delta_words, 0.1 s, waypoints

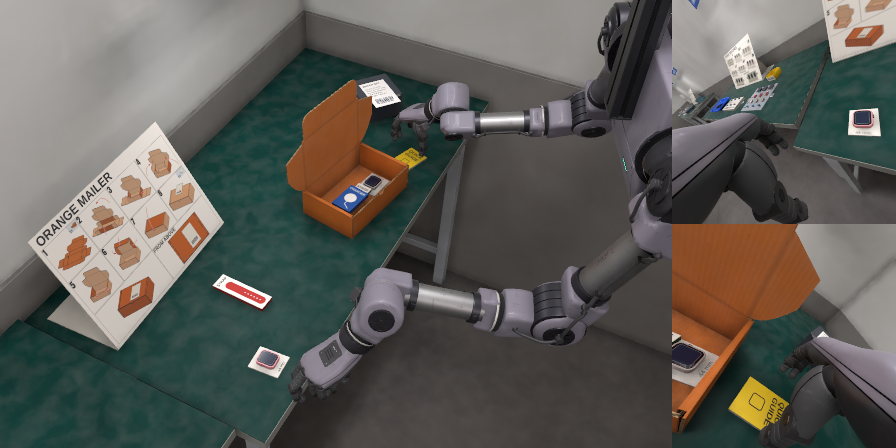R 190 1270 1559, -3 100 2, -67 -4 74, 74, tips 15 2 125, 25 91 126, 5 91 125, -11 40 66, -27 37 60. L -28 1212 784, 0 100 0, 94 0 35, 71, tips 15 -4 125, 24 -90 126, 5 -90 126, -11 -40 66, -27 -37 60. Base. Camera 2112, 0 71 70, 100 0 0

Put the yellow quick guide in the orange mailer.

R down 30 tipaway 0 close 1t500500500i500500500m500500500r500500500l500500500 L near 1 open 1t500500500i500500500m500500500r500500500l500500499 B500500500
